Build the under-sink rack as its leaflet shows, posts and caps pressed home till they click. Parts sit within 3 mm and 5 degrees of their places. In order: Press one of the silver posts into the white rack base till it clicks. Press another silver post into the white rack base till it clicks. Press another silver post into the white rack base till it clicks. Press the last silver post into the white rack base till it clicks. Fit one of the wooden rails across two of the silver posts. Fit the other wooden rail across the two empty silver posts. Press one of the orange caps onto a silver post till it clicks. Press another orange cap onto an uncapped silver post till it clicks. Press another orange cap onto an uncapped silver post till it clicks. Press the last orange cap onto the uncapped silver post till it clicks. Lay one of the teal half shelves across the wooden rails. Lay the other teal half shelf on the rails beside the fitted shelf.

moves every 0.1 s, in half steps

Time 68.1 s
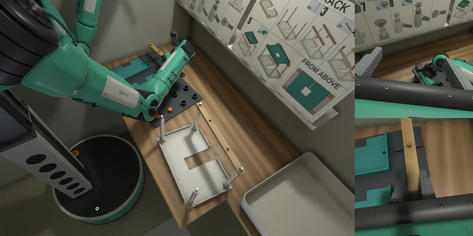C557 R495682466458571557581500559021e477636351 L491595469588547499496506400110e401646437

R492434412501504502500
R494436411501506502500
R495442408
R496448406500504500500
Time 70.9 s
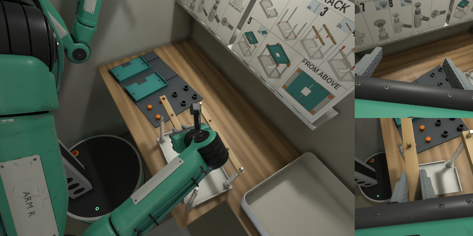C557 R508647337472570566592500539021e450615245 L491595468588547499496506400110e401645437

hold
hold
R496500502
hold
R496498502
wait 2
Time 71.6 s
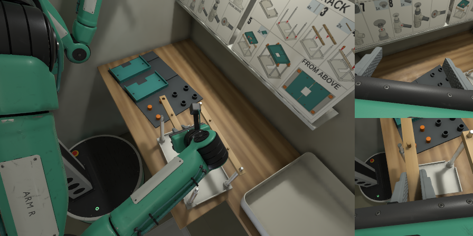C557 R508647337472570566592500539021e450615245 L491595468588547499496506400110e401645437

hold
R495502485
R493504468
R491506454
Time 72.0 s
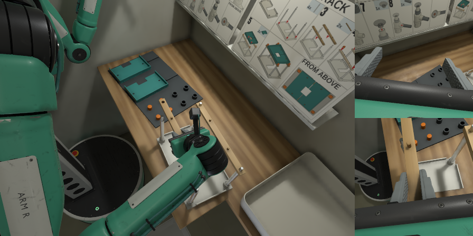C557 R507648333472570566592500539021e447614244 L491595468588547499496506400110e401645437

R491508449
R493508455
R495506465498500501500
R496510480
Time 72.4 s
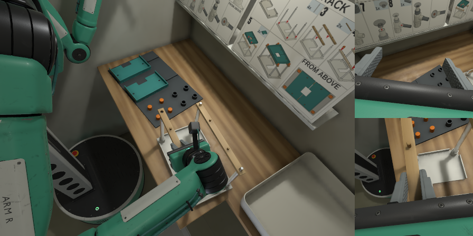C557 R506650324472570566592501539021e442612241 L491595468588547499496506400110e401645437

R498514495
R496520502
R496524502
R496530500
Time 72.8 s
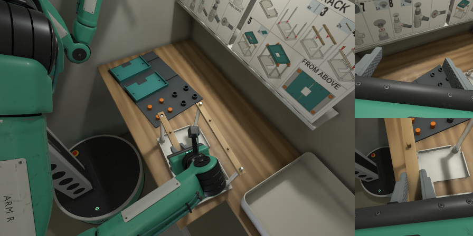C557 R506655324472570566592501539021e441613242 L491595468588547499496506400110e401645437

R497532499
R498522501
hold
hold
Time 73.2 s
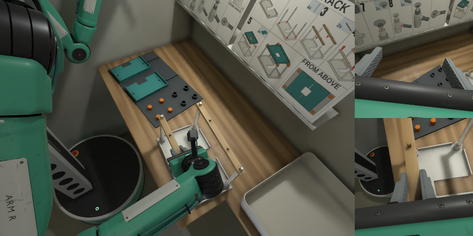C557 R506658323472570566592501539021e441614243 L491595468588547499496506400110e401645437

R498500501500500500515
hold
R496500502
hold
hold
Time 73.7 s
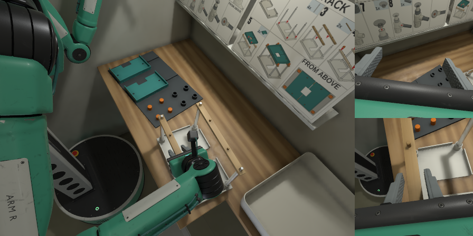C557 R506659324472570566592501539036e441614243 L491595468588547499496506400110e401646437

hold
hold
R498472501
R493446505
R470442522499506498500
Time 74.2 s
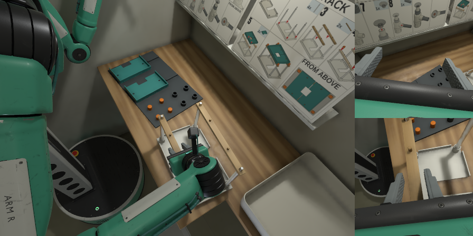C557 R506654324472570566592501539036e441612241 L491595468588547499496506400110e401645437

R444456542502512499503
R425472557504516500500
R417486565504518500500
R416492567504518500500
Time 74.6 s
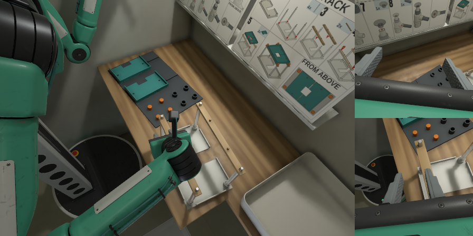C557 R493647334479569569596500529039e429614243 L491595468588547499496506400110e401646437

R418494567504518500500e417518530
R421500568503520501500e414520538
R425506572503520501503
R433516577504522500500
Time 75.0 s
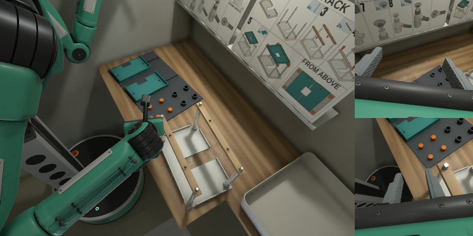C557 R477648349489568573599500515042e412617250 L491595468588547500496506400110e401645437

R447530582504522500500
R465546583504522500500
R482558582504522498500
R499566577504522498500
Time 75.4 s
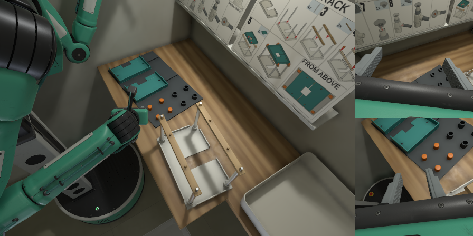C557 R469657367502565576600499499042e397625266 L491595468588547500496506400110e401645437

R510572572503520501500
R517574569503520501500
R521576567504520500500
R522576565504518498500
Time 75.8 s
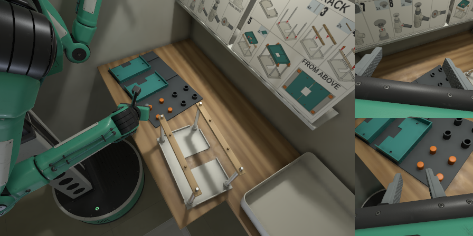C557 R472672382512563576599500484042e391632285 L491595469588547500496506400110e401645437

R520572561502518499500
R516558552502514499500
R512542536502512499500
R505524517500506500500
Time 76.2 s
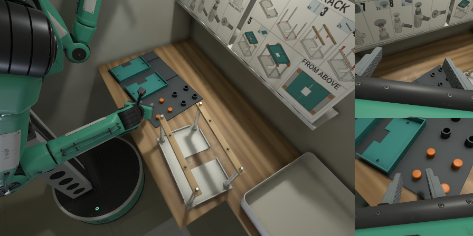C557 R476685393521562576597500474042e390636298 L491595469588547499496506400110e401645437

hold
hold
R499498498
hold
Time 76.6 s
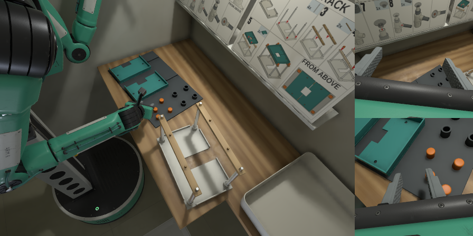C557 R476686394521562575596500473042e390637299 L491595468588547499496506400110e401645437

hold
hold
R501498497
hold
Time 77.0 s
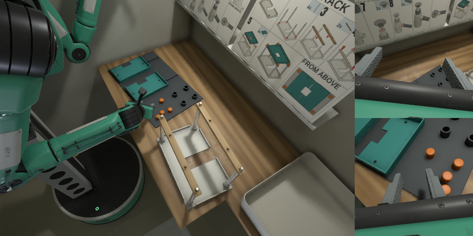C557 R476686394521562575596500473042e390637300 L491595469588547499496506400110e401645437

hold
hold
R514500511496504502500
R533500525493506503500
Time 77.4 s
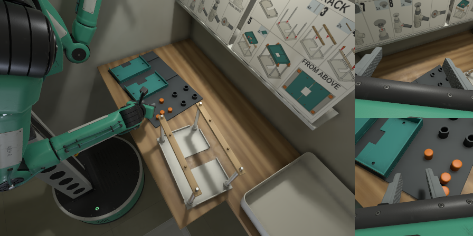C557 R479686396522564574596500472042e391637301 L491594468588547499496506400110e401645437

R549500537491508504500
R555500541488508503500
R548498536490508502500e543524549
R535498526493506503500e547520517
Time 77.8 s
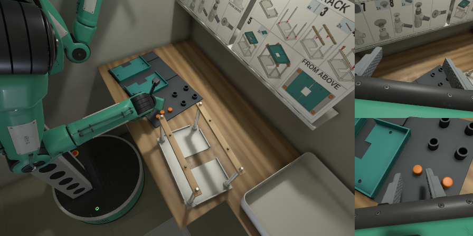C557 R489687404524569568594500467042e398642315 L491595469588547499496506400110e401645437

R518498512e532512503
Re512504501
hold
hold
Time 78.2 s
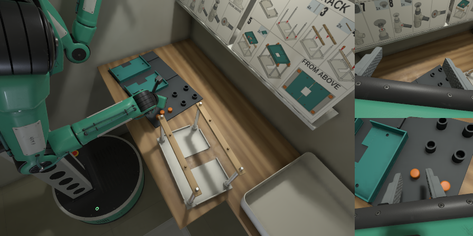C557 R491687405524570567594500466042e401644315 L491595468588547499496506400110e401645437

hold
hold
R504514514
R508528529
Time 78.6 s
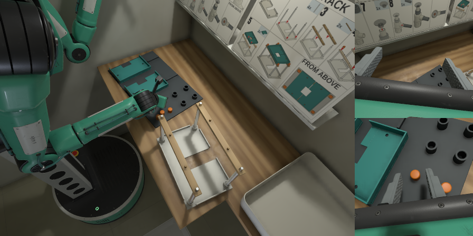C557 R491689407524570567594501466042e402644316 L491595468588547499496506400110e401645437

R508536529
R506538519
R503538507
R500534500
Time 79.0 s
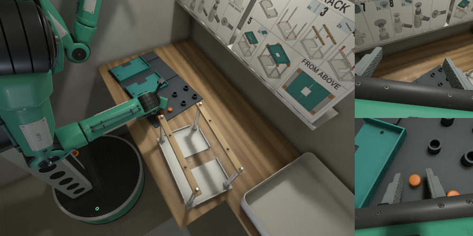C557 R493697411524570567594500466042e405645319 L491595469588547499496506400110e401645437

R499520498
hold
R499498498499500498500
R499498498499500498460
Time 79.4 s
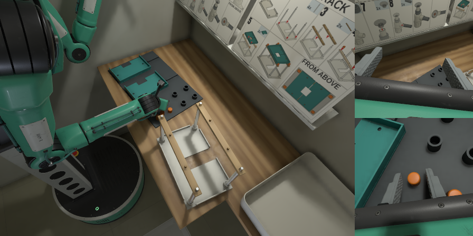C557 R493699410524570567594500466041e406645319 L491595469588547499496506400110e401645437

R497498499500500500460
R497498499500500500470
Re505502496
R499496498
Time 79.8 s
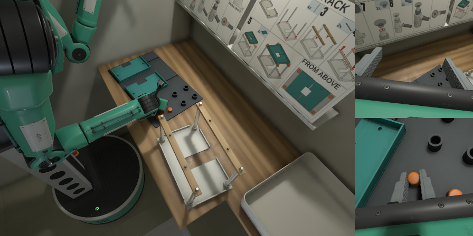C557 R492699410524570567594500466021e405645319 L491595469588547499496506400110e401645437

R499478498
R499456498
R499448498
R499454498
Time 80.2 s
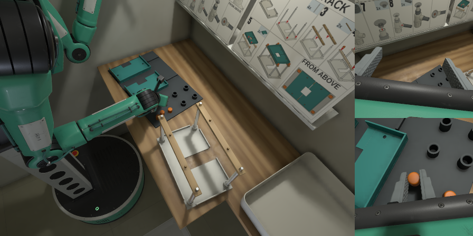C557 R493690410525570567594500466021e404645320 L491595469588547499496506400110e401645437

R498472501
R498488501
hold
hold
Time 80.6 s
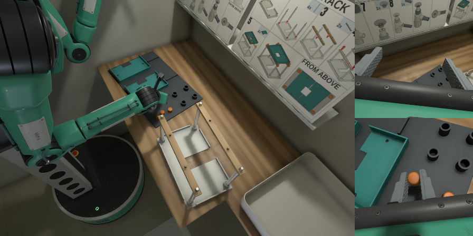C557 R492688411524570567594500466021e403645321 L491595469588547499496506400110e401645437

R508480483500506500500e505502487
R520458467500512500500e505500481
R529438452500516500500e497498488
R534426443500520500500e491496500
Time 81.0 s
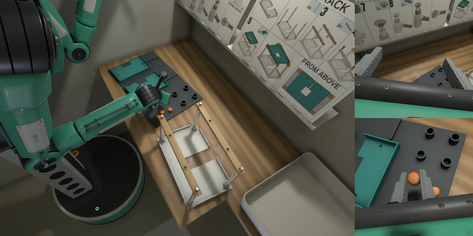C557 R497679403530570564591500458021e403645318 L491595469588547499496506400110e401645437

R539422439500522500500
R540422437500522500500
R542428431500522500500
R546434425500522500500
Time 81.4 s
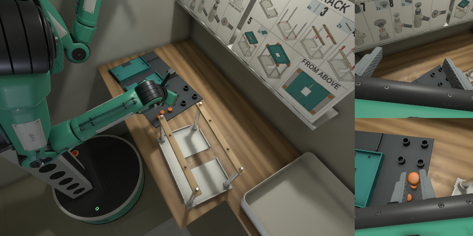C557 R506663390540571559583500444021e402644319 L491595469588547499496506400110e401645437

R549442422500524500500e517506499
R549450417499524498500e522508495
R551458412499524498500e525508491
R552466409500524500500e528510490
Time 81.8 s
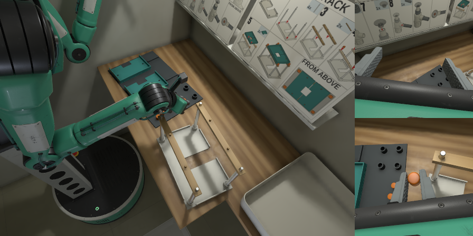C557 R517654372549571551572500430021e406646318 L491595469588547499496506400110e401645437

R553474407500522500500e531508486
R552482405499522498500e531508482
R552484405499522498500e532508488
R552486405500522500500e534510503
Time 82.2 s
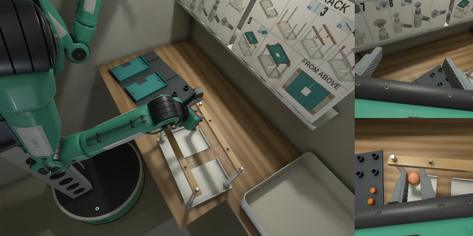C557 R529650352557570543560500420021e412647315 L491595468588547499496506400110e401645437

R552486405500522500500e536508508
R552488405499524498500e541510528
R550488406499524498500e545510522
R550488406500522500500e552508508
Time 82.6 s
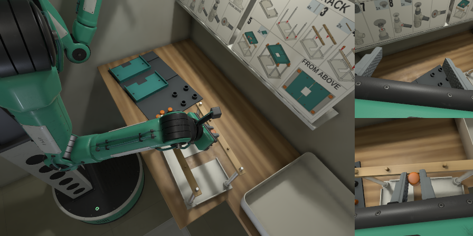C557 R540648333563570533546500411021e421649318 L491595469588547499496506400110e401646437

R550486406498522501500e559506520
R547486409498522501500e559504520
R538490427500518500500e548504505
R528490444499514498500e535502489
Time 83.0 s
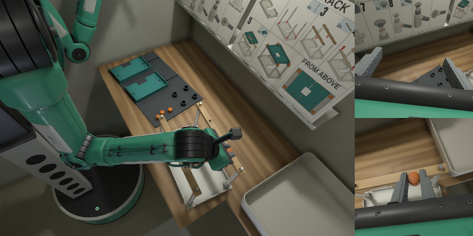C557 R550646316567571524534500406021e432650320 L491595468588547499496506400110e401645437

R515494469
hold
hold
hold
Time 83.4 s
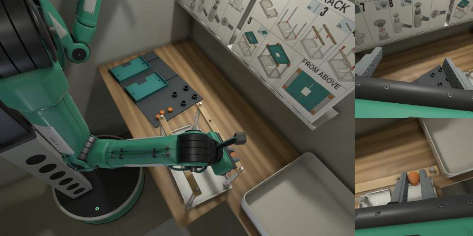C557 R551645313568570522532499405021e434650318 L491595468588547499496506400110e401645437

hold
hold
R496498502
hold
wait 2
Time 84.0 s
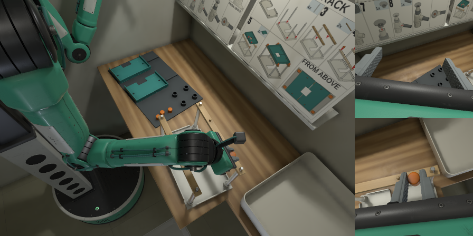C557 R551645314568570522532499405021e434650319 L491595468588547499496506400110e401645437

R515502485
R533508470
R540510463
R536510467
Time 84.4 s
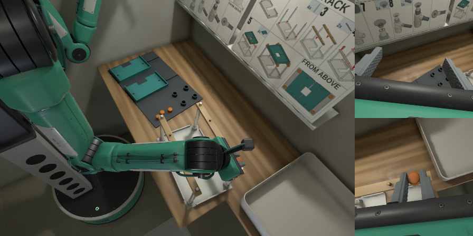C557 R557647309567570523532499405021e439650316 L491595468588547499496506400110e401645437

R522512480
R506514493
R497516499
R496520502
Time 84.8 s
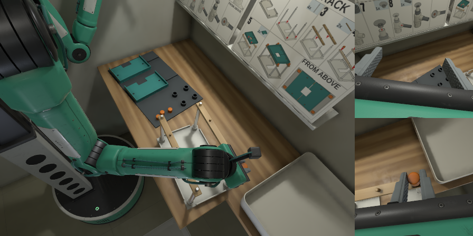C557 R560650306568570522532499405021e441650315 L491595468588547499496506400110e401645437

R496528502
R496532502e487500499
R496522500
hold
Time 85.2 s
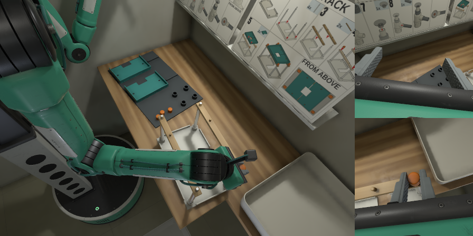C557 R560654306569569522532499405021e439650315 L490594468588547499496506400110e401645437

R496520500501500506500
hold
hold
R496504500
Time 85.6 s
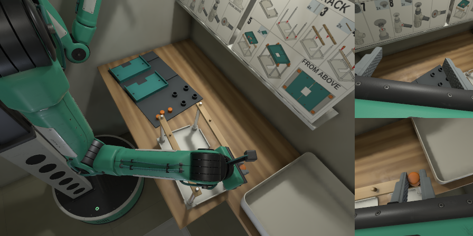C557 R560654306569569523532499405021e439650315 L491595469588547499496506400110e401645437

R496492500
R496490500
R496488500
hold
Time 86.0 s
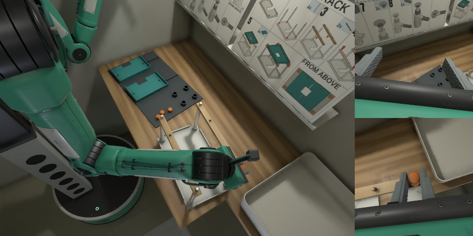C557 R560653306567571522532500405021e440650315 L491595468588547499496506400110e401645437

hold
hold
R498496501
R498498501
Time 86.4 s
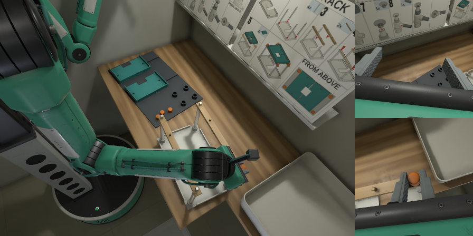C557 R560653306567571522532499405021e440650315 L491595468588547499496506400110e401645437

R498502501
R496504500500500500519
hold
hold
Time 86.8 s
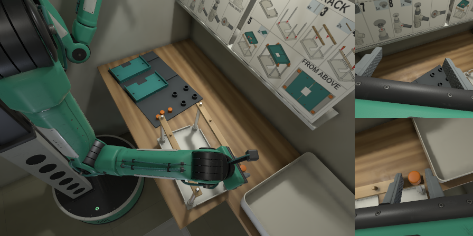C557 R559654306567571522532499405040e440650315 L491595468588547499496506400110e401645437

R498500501
hold
hold
hold
R496470502
